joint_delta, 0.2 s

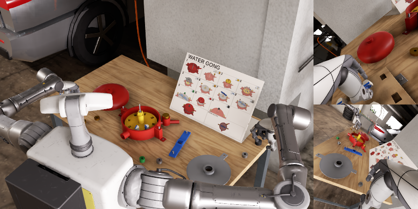R joints 47 78 -33 98 112 -73 -39, 613 -399 174, 0 0 -100, 39 92 0, 24, tips 15 23 122, 17 78 124, 7 47 80, -11 44 72. L joints 9 73 -10 97 72 -54 3, 588 589 32, 0 0 -100, -98 18 0, 18, tips 15 -27 135, 17 -75 135, 7 -47 80, -11 -44 71. Torso joints 675. Base. Camera -535 -661 1273, 66 43 -62, 52 -85 -3

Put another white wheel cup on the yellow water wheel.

Rt499500500i500500500m500500500r500500500 L500500500500500500500491t501493500i500505500m500499500r500500500 B500500500
